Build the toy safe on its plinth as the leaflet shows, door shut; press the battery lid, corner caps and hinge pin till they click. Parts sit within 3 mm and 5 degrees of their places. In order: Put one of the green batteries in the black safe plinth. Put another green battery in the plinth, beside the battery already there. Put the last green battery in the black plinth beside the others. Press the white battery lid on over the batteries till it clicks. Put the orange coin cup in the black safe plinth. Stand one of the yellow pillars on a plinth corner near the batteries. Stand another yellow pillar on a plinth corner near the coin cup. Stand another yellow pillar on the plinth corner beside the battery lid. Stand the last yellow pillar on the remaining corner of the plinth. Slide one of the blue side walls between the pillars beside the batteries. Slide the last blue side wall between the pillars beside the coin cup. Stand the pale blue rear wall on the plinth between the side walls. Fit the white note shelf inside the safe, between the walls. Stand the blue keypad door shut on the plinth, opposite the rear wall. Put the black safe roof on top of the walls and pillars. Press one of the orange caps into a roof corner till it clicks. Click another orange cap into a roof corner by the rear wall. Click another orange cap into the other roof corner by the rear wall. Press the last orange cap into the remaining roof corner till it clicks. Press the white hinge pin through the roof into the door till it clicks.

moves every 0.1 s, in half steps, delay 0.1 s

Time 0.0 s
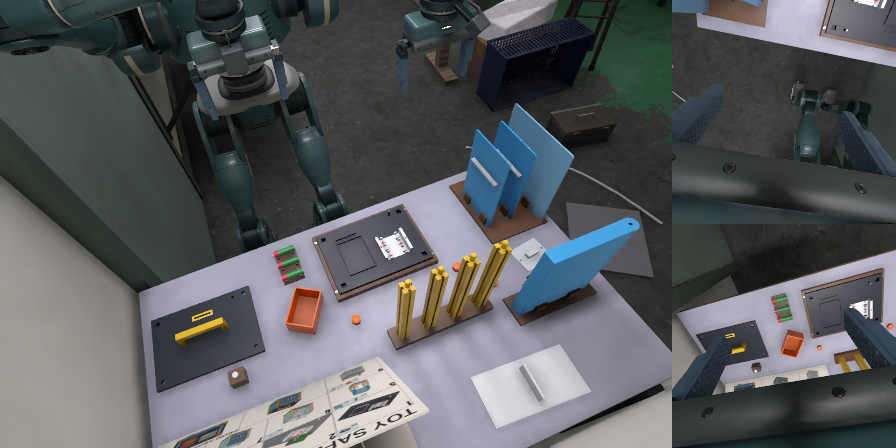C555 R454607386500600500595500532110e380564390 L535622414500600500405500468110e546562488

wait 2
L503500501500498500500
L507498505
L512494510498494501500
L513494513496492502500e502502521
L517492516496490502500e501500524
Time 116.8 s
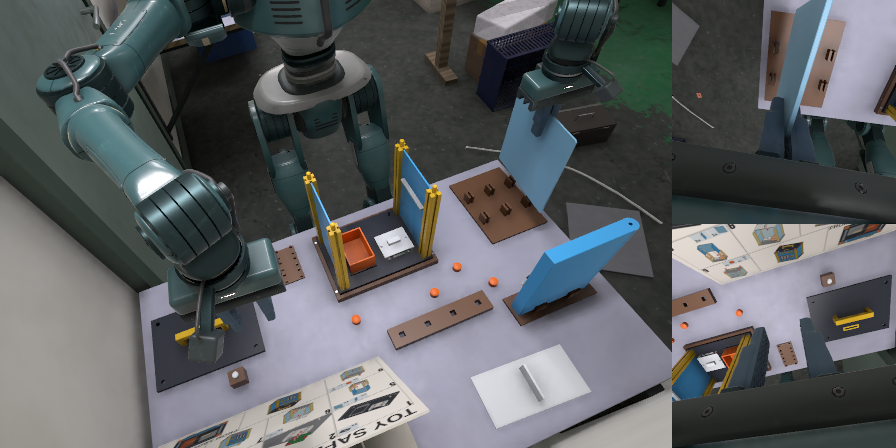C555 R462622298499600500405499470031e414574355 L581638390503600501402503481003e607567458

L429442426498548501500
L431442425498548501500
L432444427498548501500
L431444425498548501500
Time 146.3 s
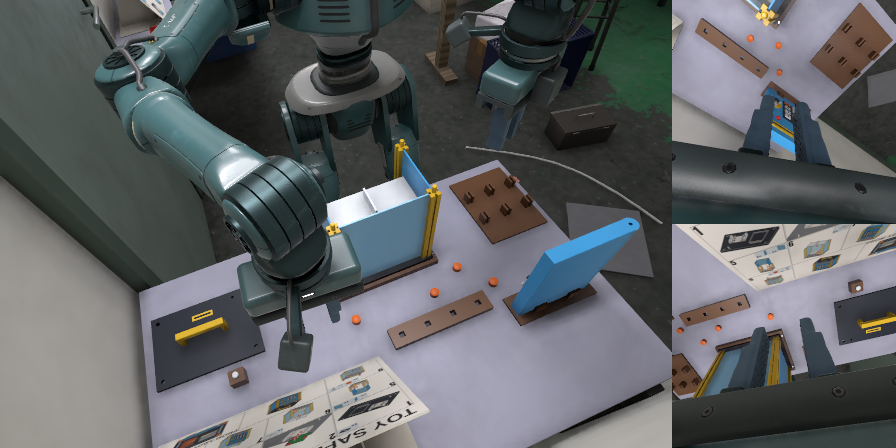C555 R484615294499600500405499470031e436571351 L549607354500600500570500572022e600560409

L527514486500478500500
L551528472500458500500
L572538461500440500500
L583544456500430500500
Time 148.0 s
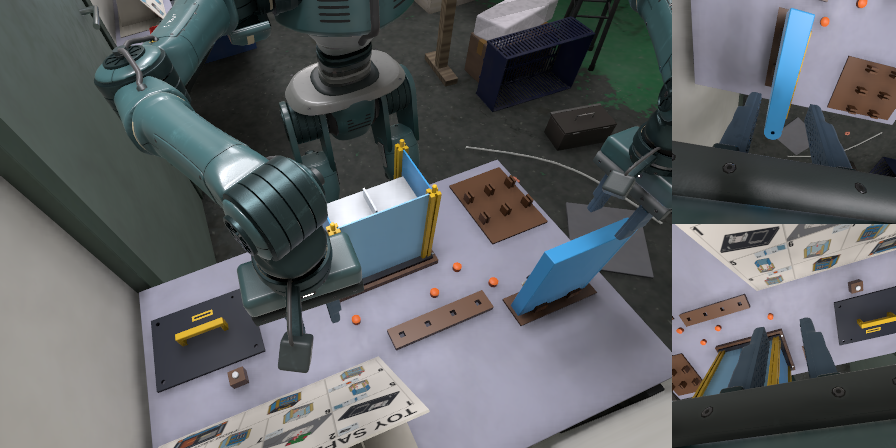C555 R484615293499600500405499470031e436571351 L588631334501600500464500593044e601573408

L500522500
L500536500e499512498
L500542500e498514496
L498546501e498520496
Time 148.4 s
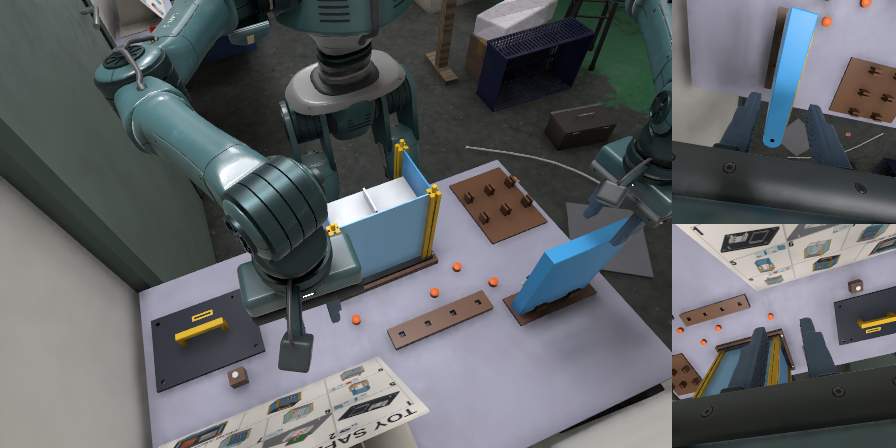C555 R484615294499600500405499470031e436571351 L588637334501600500465500594044e601575407

L500546500e499520498
L500538500
L500528500
L500516500
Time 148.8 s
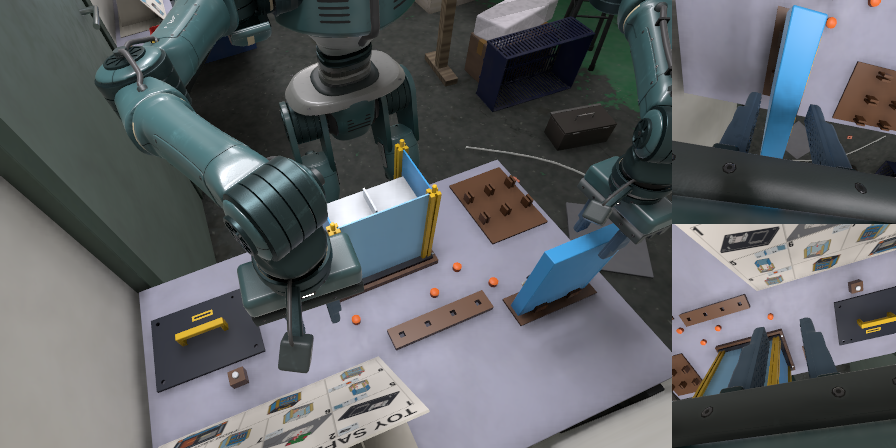C555 R484615293499600499405499470031e436571351 L588645334500600500465500594044e600579407

hold
hold
L500500500500500500460
L500500500500500500460
L500500500500500500460
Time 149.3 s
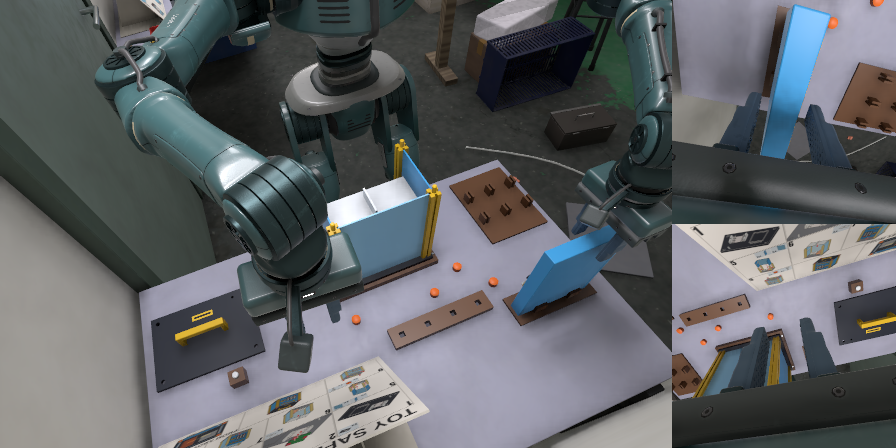C555 R484615293499600499405499470031e436571351 L588646334500600500465500594037e600580407

L500500500500500500467
hold
hold
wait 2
L500484500
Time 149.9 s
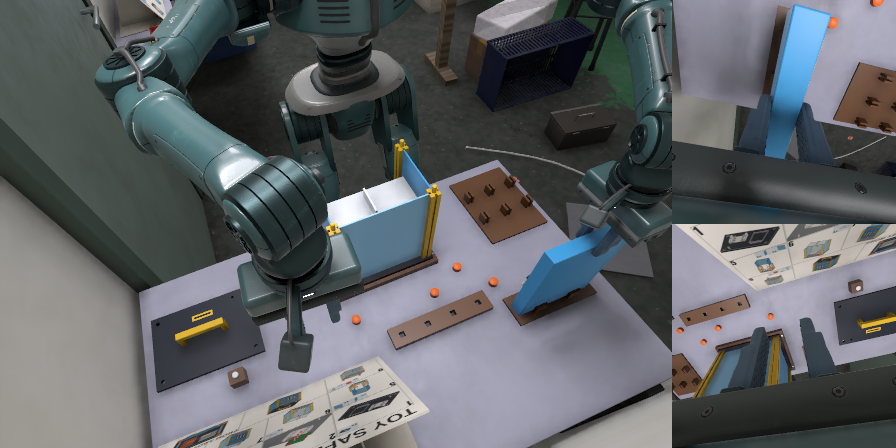C555 R484615293499600500405499470031e436571351 L588646334500600500465500594025e600580407

L500464500
L500438500
L500420500
L500400500
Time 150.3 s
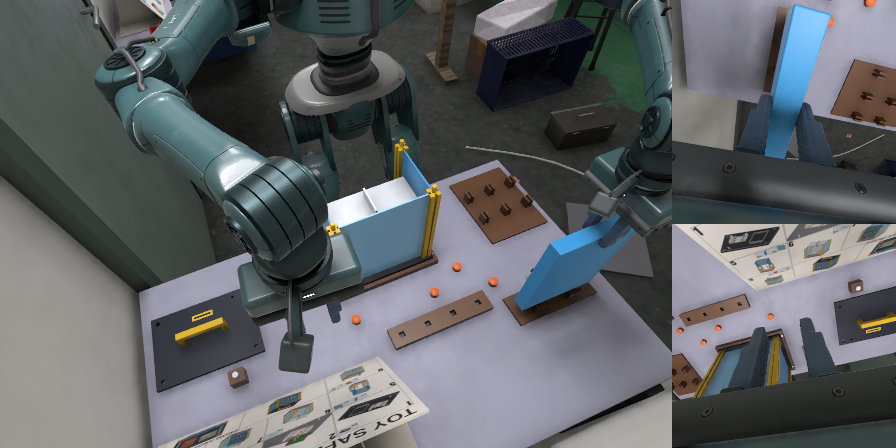C555 R484615293499600500405499470031e436571351 L588635334501600501464500593025e601575407

L500388500e496442504
L500382500
L496380500
L487382505
